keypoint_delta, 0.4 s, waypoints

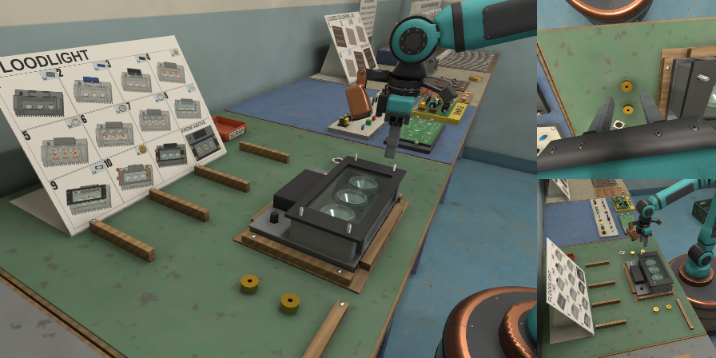R 278 310 749, 0 100 0, -37 0 -93, 44. Camera 388, 2 47 88, 100 -4 0

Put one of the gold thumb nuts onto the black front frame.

R499562501508500495493500503
